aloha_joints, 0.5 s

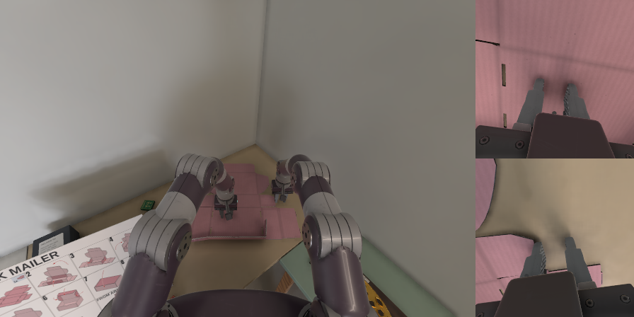R joints 0 67 13 57 -4 42 2, 578 -203 16, 0 -4 -100, 1 -100 4, 29. L joints -17 59 13 80 0 28 18, 493 53 15, 0 1 -100, 0 -100 -1, 30. Torso joints 740. Base. Camera 22 0 820, 72 0 -69, 1 -100 0
[-0.305, 1.032, 0.221, 1.402, -0.007, 0.493, 0.311, 0.31, 0.008, 1.176, 0.231, 0.994, -0.064, 0.739, 0.028, 0.31, 0.740, 0.000, 0.000, 0.000]

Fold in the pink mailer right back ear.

[-0.308, 1.055, 0.222, 1.384, -0.006, 0.488, 0.316, 0.32, -0.009, 1.050, 0.263, 1.092, -0.051, 0.694, 0.035, 0.32, 0.739, 0.000, 0.000, 0.000]
